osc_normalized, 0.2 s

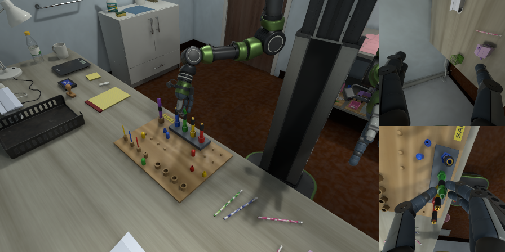R 392 -385 143, -1 0 -100, -98 -18 1, 17, tips 0 -18 145, 12 14 146, -12 18 147. L 546 222 406, 86 0 -51, -51 0 -86, 126, tips 0 75 145, 12 -74 147, -12 -74 147. Base. Camera 1047 142 775, -60 -46 -65, -60 80 -1

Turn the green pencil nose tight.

[0.001, 0.008, -0.003, 0.007, -0.003, 0.712, 0.70, 0.000, 0.000, 0.000, 0.000, 0.015, -0.001, 0.000, 0.000, 0.000, 0.000, 0.000, 0.000, 0.000, 0.000, 0.000, -1.00, 0.000, 0.000, 0.000, 0.000, 0.000, 0.000, 0.000, 0.000, 0.000, 0.000, 0.000, 0.000]
